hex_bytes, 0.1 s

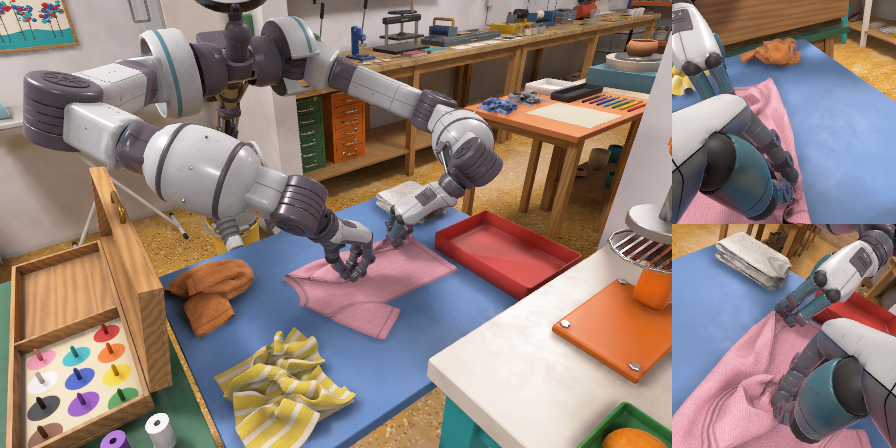R -3 549 711, -6 100 8, 84 0 54, 0, tips 21 57 150, 29 68 153, 6 68 153. L 132 553 857, -21 92 32, 85 1 53, 0, tips 19 -54 151, 32 -67 154, 6 -69 154. Base. Camera 585, -2 51 86, 100 5 0

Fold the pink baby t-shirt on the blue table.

7FA7FB8047FD7F77FDFF8800800800800800800800800800800800800800800800FFF800800800800800800800800800800800800
